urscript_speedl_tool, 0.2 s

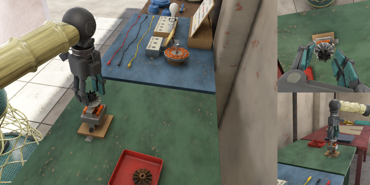R -157 454 561, -1 100 0, 62 1 78, 59. Camera 1389, 0 63 78, 100 0 0

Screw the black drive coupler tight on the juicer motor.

speedl(in_tool([0.000, 0.000, 0.000, -0.01, -0.01, -1.24]), a=5)
rq_move(121)
